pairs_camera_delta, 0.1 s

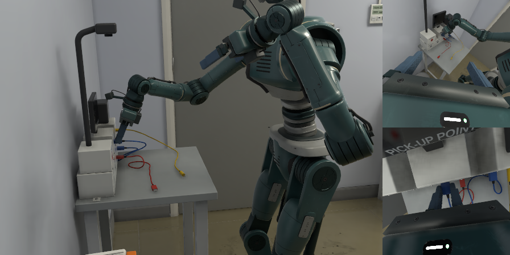R -259 40 1414, -38 90 21, -14 -28 95, 20. L 77 -166 978, -56 30 77, 74 -24 63, 110. Base. Camera 576, -2 -96 -29

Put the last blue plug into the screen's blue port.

R: position x=+1 y=+0 z=+0 grip=+17 | L: position x=+0 y=+0 z=+0 | base forward=+0 left=+0 turn_left=+0.0
